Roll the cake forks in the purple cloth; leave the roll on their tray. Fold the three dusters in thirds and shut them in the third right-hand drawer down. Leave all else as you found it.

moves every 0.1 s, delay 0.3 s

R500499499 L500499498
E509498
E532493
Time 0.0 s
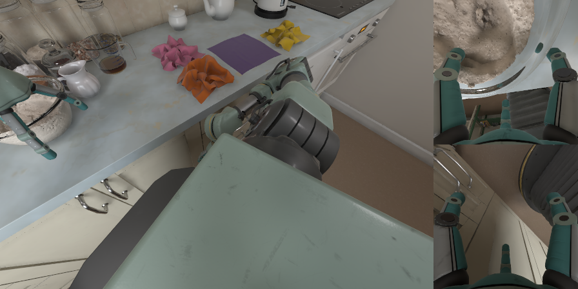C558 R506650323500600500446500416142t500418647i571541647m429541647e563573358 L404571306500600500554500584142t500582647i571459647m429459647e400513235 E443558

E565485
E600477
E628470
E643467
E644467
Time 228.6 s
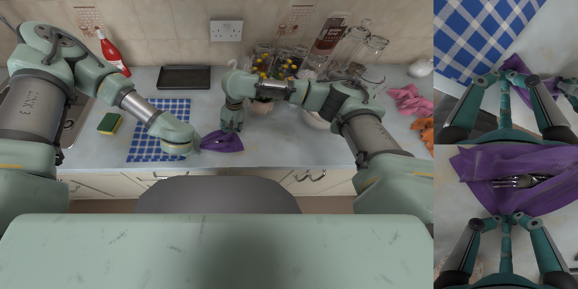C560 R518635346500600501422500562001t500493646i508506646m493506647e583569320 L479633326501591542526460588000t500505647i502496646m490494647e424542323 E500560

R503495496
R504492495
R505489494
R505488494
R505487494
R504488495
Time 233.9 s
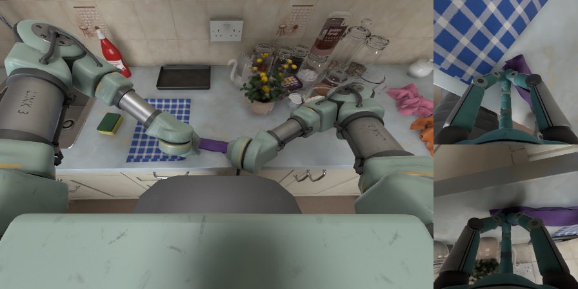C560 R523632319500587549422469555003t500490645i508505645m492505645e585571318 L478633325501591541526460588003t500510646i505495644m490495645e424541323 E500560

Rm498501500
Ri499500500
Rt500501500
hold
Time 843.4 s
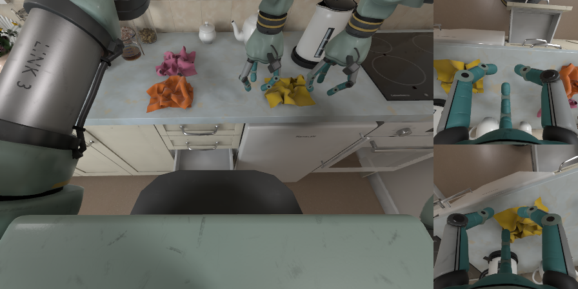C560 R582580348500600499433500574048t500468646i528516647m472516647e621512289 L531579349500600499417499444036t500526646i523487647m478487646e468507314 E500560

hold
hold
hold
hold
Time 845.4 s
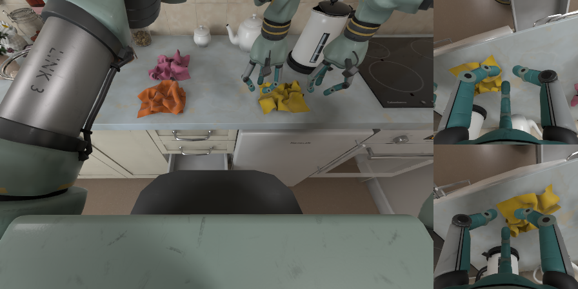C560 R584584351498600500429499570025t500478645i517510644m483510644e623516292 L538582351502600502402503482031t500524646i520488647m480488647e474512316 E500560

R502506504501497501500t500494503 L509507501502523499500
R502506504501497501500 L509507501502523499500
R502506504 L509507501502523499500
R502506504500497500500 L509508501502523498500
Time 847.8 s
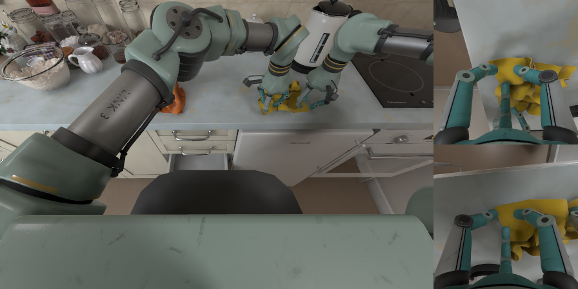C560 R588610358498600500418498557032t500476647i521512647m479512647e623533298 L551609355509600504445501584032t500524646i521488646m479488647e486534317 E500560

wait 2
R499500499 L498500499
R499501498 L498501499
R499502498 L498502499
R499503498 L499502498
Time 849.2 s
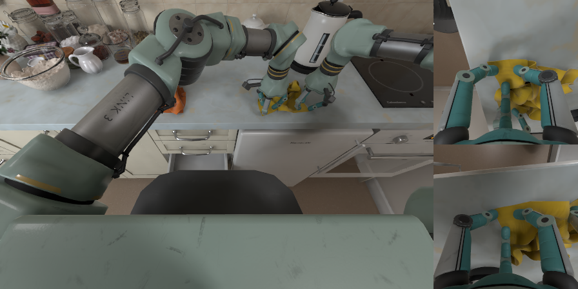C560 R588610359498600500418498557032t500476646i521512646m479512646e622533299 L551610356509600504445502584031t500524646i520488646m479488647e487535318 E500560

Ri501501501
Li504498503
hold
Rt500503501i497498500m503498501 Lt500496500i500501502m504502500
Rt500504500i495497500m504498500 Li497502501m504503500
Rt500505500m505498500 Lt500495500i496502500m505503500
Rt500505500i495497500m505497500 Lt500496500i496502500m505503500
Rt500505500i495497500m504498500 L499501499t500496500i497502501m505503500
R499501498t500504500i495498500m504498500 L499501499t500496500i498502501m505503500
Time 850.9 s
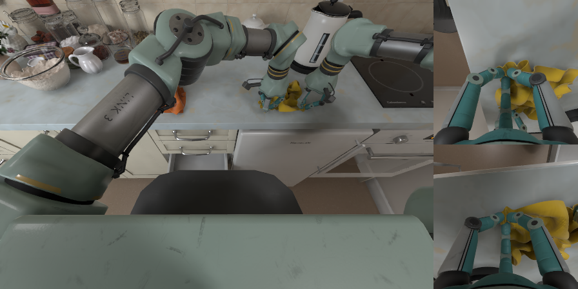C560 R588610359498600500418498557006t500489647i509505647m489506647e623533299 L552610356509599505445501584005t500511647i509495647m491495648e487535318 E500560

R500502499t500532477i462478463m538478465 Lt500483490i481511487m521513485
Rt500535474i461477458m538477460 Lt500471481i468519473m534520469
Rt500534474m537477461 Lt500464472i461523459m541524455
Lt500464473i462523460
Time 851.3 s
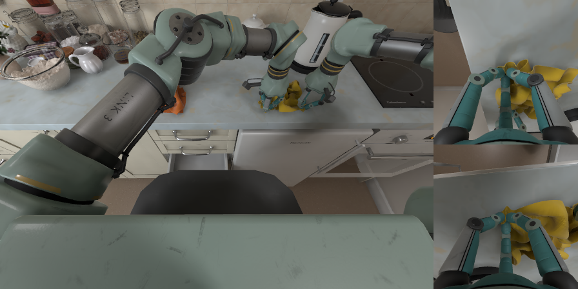C560 R588610358498600500418498557002t500490647i507505647m493506646e622533299 L552610356509599505445501584003t500510648i508495647m493495648e487535318 E500560

Li463522461
hold
Lm540525456
R499502499
hold
Lt500466474
R499501499
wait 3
R499502499
hold
hold
R499497498500501500500 L498498498500501500500
R499492498 L497493498500502500500
R499488498501502499500 L497488498
R498484498501502499500i464476460m534477464 L496484498501503500500
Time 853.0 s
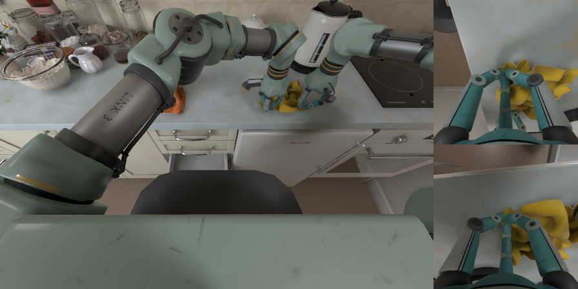C560 R588610358498600500418498557001t500491647i506505647m493506646e622533299 L551610356509599505445501584000t500508647i506496646m493495648e487535318 E500560

R497478497501503499500 L492479498501506501500
R495473496500503500500 L487475498500509501500
R495471496500504500500 L483471500499511501500
R495472496500504500500 L483472500499511500500
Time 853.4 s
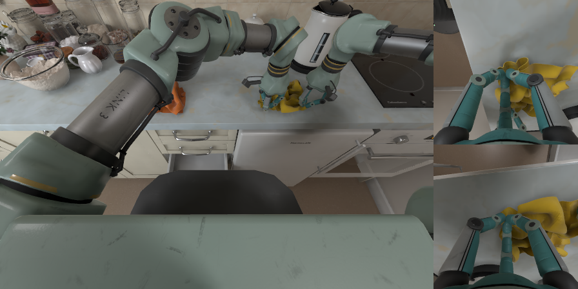C560 R587606358499600501419499559000t500491647i505505646m495506645e622530297 L550606355509599505448500586000t500508647i506496646m493495648e485531317 E500560

R496480497 L488479500
R497489498
L498496498500501500500
L499499498
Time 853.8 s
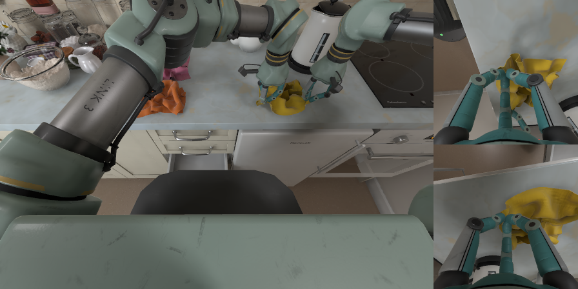C560 R586598357499600501422498562000t500491647i505505646m495505645e623526296 L546598356509600503459501591000t500508647i505496646m493495648e480525318 E500560

hold
hold
hold
hold
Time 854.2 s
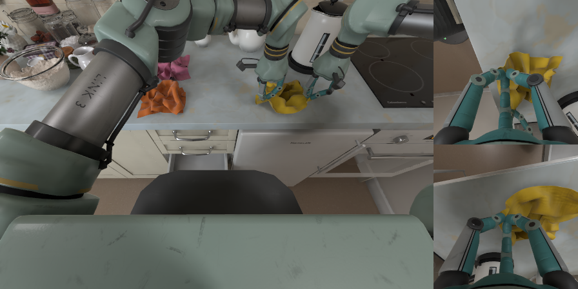C560 R586596357498600501422498562000t500491647i505505646m495506645e622525296 L545596356509600503460501592000t500508647i505496646m493495648e480525318 E500560

hold
R497492499 L495492499500501500500
R495484500 L491484500500503501500
R491471501501501501500 L485473502501505501500
R488463502 L480465502501507502500
R487458502502501502500 L477460503501508502500
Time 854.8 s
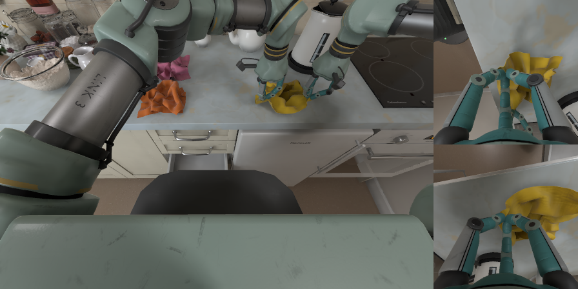C560 R585594357498600501422498562000t500491647i505505646m495505645e622524296 L544594356509600503461501592000t500508647i505496646m493495648e479523318 E500560

R487458502502501502500 L477458502500509502500
R487458502 L478459503500509502500
R486459503501501502500 L478459503501508502500
R482461505501501501500 L475462505502506501500
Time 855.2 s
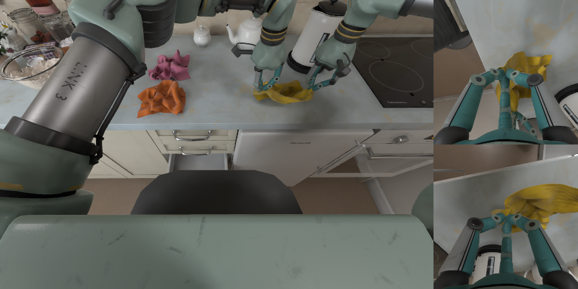C560 R582583358497600502422496563000t500491647i505505646m495505645e620518296 L538584358507600503468499595000t500508647i505496646m493494648e474515318 E500560

R477464508502501500500 L471464507502505501500
R473465509503501499500 L469466508502504501500
R472466510503500499500 L468466510503504501500
R473466509503501499500e473479510 L468467510503504501500
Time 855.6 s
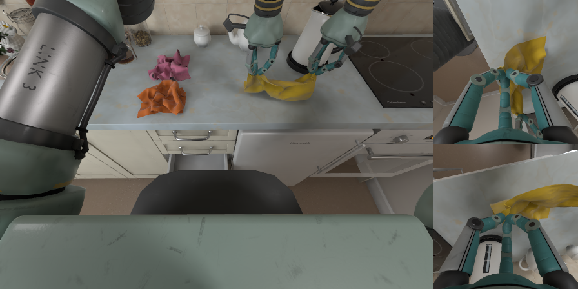C560 R577570360495600504423494564000t500491647i505505646m495505645e615511297 L531570359505600504477497597000t500508647i505496646m493494648e468506316 E500560

R473467509e471479510 L468467509503504501500
R473467509503501499500 L468467508503504501500
R473467510 L468467509503504501500
R471470512504500499500 L467471512503503501500
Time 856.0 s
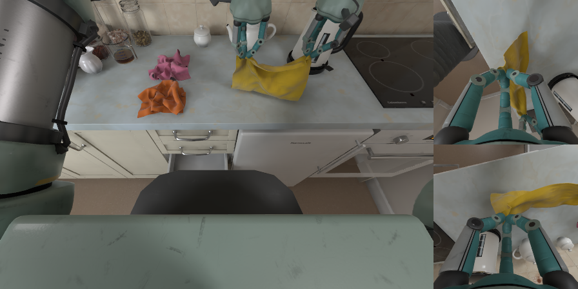C560 R567557364496600507424492564000t500491647i505505646m495505645e607503300 L519558364504600507483494598000t500508647i505496646m493494648e462500314 E500560

R470475514503500499500 L466475515503503501500
R468480518504500498500 L465480518503502502500
R467484521504501498500 L464484521504501502500
R466487523504501498500 L463487523504501502500
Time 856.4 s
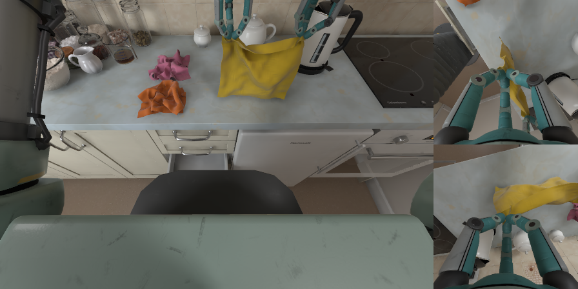C560 R558547369497599511424491564000t500491647i505505646m495505645e597497303 L508548368504599511486490599000t500508647i505496646m493494648e456495312 E500560

R468488523504500498500 L464487523504501502500
R472489519503500498500 L468489519504501502500
R478491514503500498500 L476491513
R487494507 L486495506
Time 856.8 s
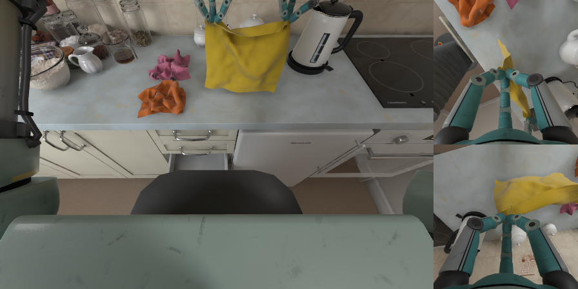C560 R547542377500599514424490565000t500491647i505505646m495505645e584496308 L496542376502599515488486598000t500508647i505496646m493494648e453494311 E500560

L494497501501500500500
hold
hold
hold
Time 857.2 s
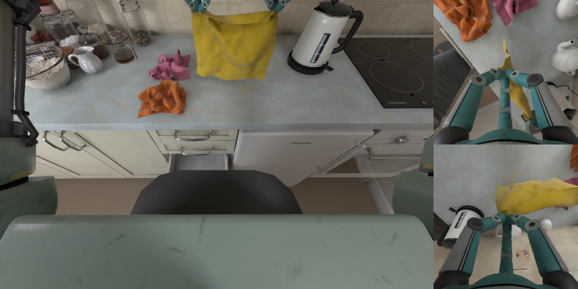C560 R541540381501599517424490564000t500491647i505505646m495505645e576496311 L490540380501599517489483598000t500508647i505496646m493494648e452494311 E500560

hold
hold
hold
hold
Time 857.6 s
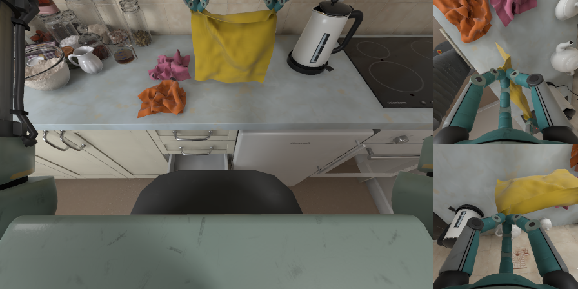C560 R541540381501599517424490564000t500491647i505505646m495505645e576496311 L490540381500598517489483598000t500508647i505496646m493494648e451494311 E500560

hold
hold
hold
hold
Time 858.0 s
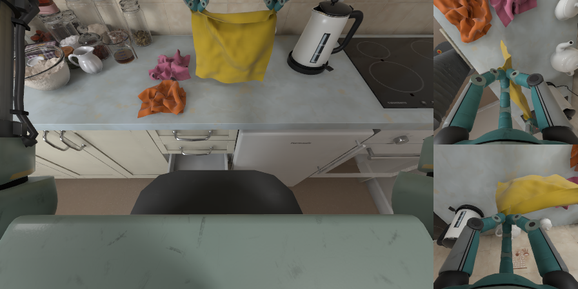C560 R541540381501599517424490564000t500491647i505505646m495505645e576496311 L490541381501598517489483598000t500508647i505496646m493494648e451494311 E500560

hold
hold
hold
hold
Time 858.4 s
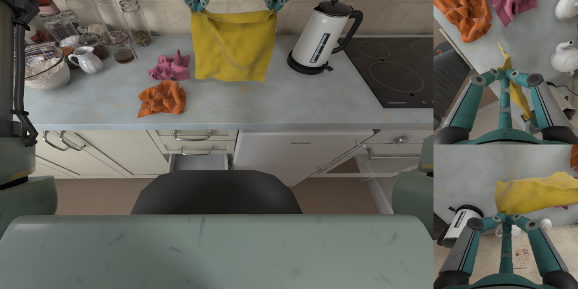C560 R541540381501599517424490564000t500491647i505505646m495505645e576496311 L490541381501598517489483598000t500508647i505496646m493494648e451494311 E500560

hold
hold
hold
hold
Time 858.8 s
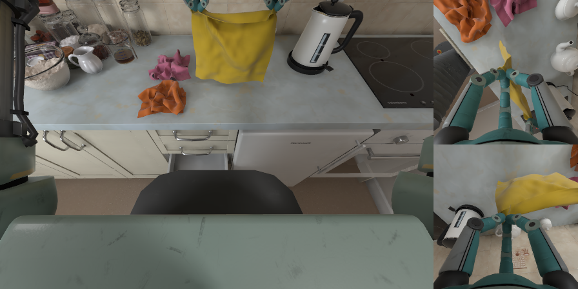C560 R541540381501599517424490564000t500491647i505505646m495505645e576496311 L490541381500598517489483598000t500508647i505496646m493494648e451494311 E500560

hold
hold
hold
hold
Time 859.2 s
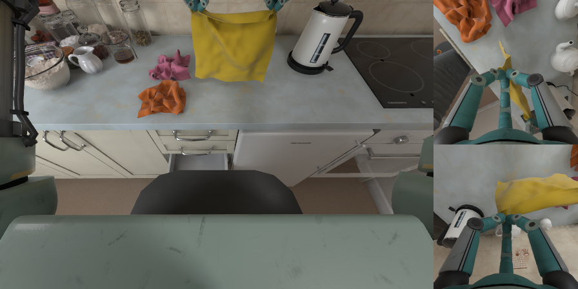C560 R541540381501599517424490564000t500491647i505505646m495505645e576496311 L490541381501598517489483598000t500508647i505496646m493494648e451494311 E500560

hold
hold
hold
hold
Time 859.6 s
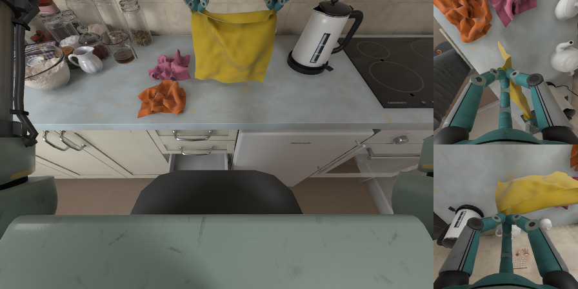C560 R541540381501599517424490564000t500491647i505505646m495505645e576496311 L490541381501598517489483598000t500508647i505496646m493494648e451494311 E500560

hold
hold
hold
hold
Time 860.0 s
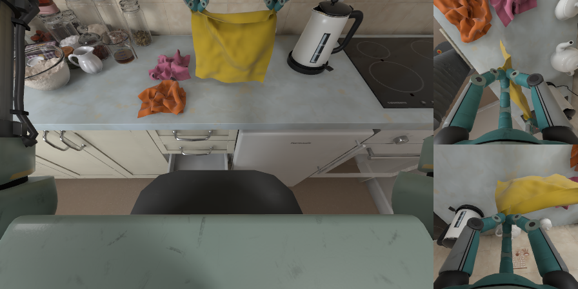C560 R541540381501599517424490564000t500491647i505505646m495505645e576496311 L490541381501598517489483598000t500508647i505496646m493494648e451494311 E500560

hold
hold
hold
R500499499
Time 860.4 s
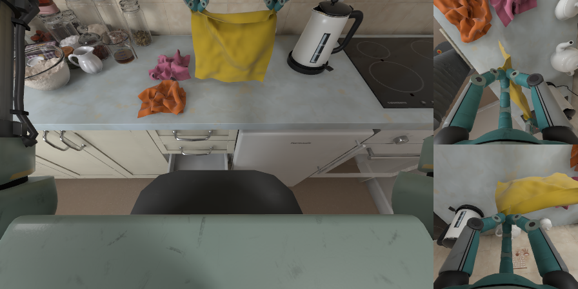C560 R541540381501599517424490564000t500491647i505505646m495505645e576496311 L490541381501598517489483598000t500508647i505496646m493494648e451494311 E500560

R500500503502500500500 L499500503501500500500
R500501509503500500500 L499502509503500500500
R500503517505500500500 L499504517505500500500
R501505523506500500500 L499506523506500499500
R501510525507500500500 L499510524506500499500
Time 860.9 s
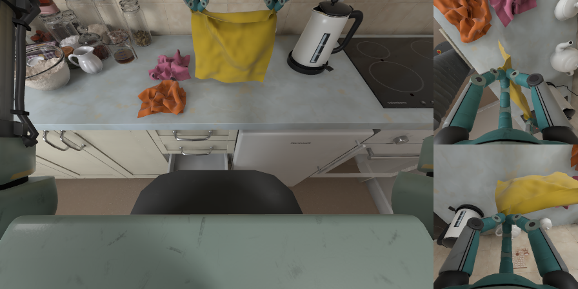C560 R541541383501598519424488564000t500491647i505505646m495505645e576496311 L490541383501598519489481598000t500508647i505496646m493494648e452495312 E500560

R502515523506500500500 L498515522506500499500
R501519514 L498520512
R500522503501500500500 L498522502501500500500
R500523491498500500500 L498523491498500500500
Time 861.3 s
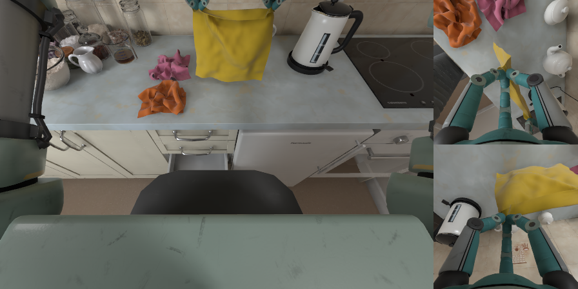C560 R542544391501597525424484563000t500491647i505505646m495505645e573501314 L490544391501597525488476596000t500508647i505496646m493494648e455500314 E500560

R500524484497500500500 L499523484497500500500
R501522479496500500500 L499523479496500500500
R500521477496500500500 L499522477496501500500
R500520476495500501500 L499521476495500500500
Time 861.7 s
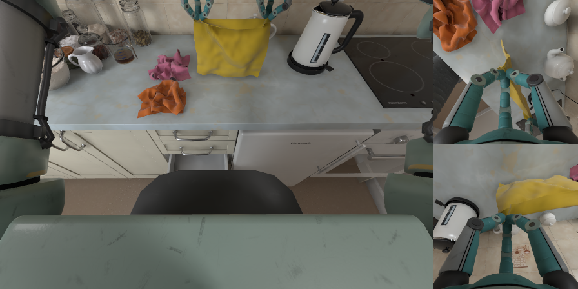C560 R542552391501597524424485563000t500491647i505505646m495505645e577504315 L489552390501597524488476596000t500508647i505496646m493494648e451502316 E500560

R500520476495500501500 L499520475495500500500
R499520476495500500500 L499520475495500501500
R500520476495500500500 L499520475496500501500
R499520475496500500500 L499520475496500500500
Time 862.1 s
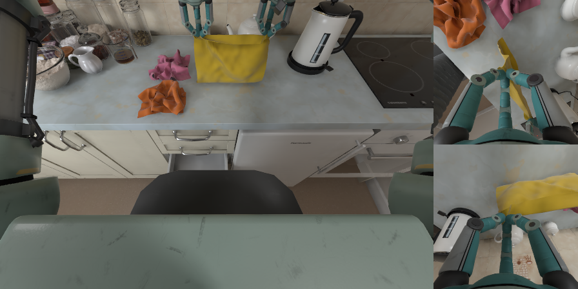C560 R542561382500598519424488564000t500491647i505505646m495505645e583505314 L489561382501598518488482598000t500508647i505496646m493494648e444502316 E500560

R500520475496500500500 L499520475496500500500
R499520475496500500500 L500520476495501500500
R500519476495500500500 L499520476495500500500
R500520476495500501500 L499520476496500500500
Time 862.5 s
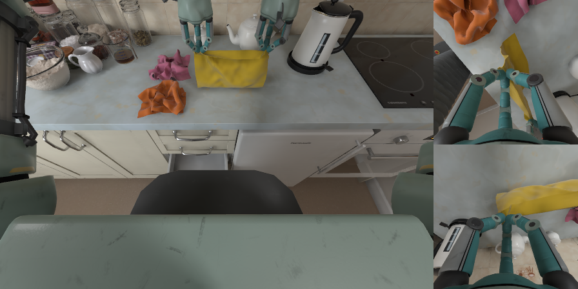C560 R542569374501599514424492565000t500491647i505505646m495505645e588507313 L489569373501599514489487598000t500508647i505496646m493494648e439503316 E500560

R500520476496500501500 L499520475496500500500
R500520475496500500500 L500520475496500500500
R500519475496500500500 L500519475495500500500
R500519475496500500500 L499519475495500500500
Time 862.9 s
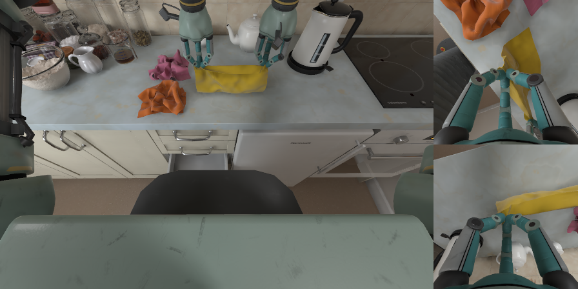C560 R542576366500600508424494565000t500491647i505505646m495505645e593509312 L489576365500600509489492599000t500508647i505496646m493494648e435505316 E500560

R500518475496500500500e506506500 L499519475496500500500
R499518475496500500500e505506500 L499519474496500500500
R499517474495500500500e504505500 L500518474496500500500
R500518474495500500500 L499517474496500500500
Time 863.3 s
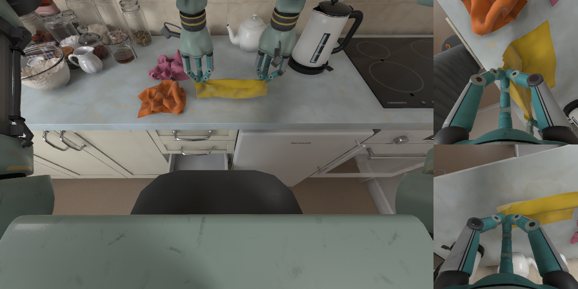C560 R542583358500600504424498565000t500491647i505505646m495505645e596511311 L489583357500600503489497599000t500508647i505496646m493494648e432508317 E500560

R500517474496500500500 L500517474496500500500
R500518474496500500500 L500517474496500501500
R500517473496500501500 L500517474495501501500
R500517473495500501500 L499516473495501500500
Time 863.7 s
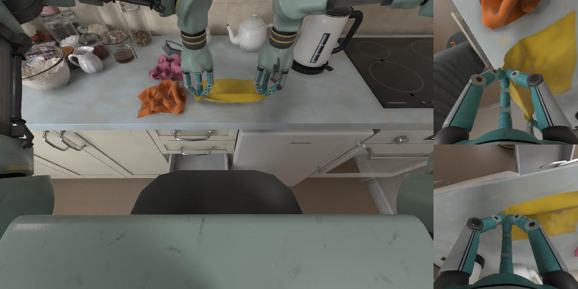C560 R542590349500600499424501565000t500491647i505505646m495505645e598512311 L490590348500600499488501599000t500508647i505496646m493494648e429511317 E500560

R500515473496500501500 L499515474495500500500
R499512477496500500500 L499512476
R499508481 L499509482497500500500
R499504489498500500500 L499504488
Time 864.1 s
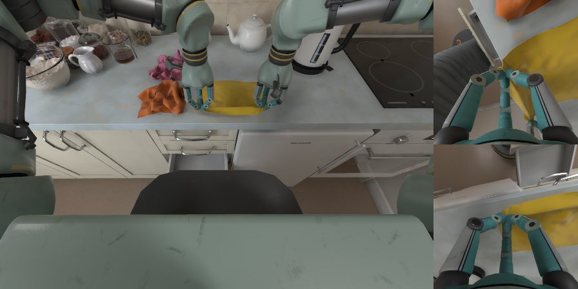C560 R543595341499600494424503565000t500491647i505505646m495505645e601515310 L489595340500600494489506599000t500508647i505496646m493494648e428514318 E500560

hold
hold
L500499499
hold
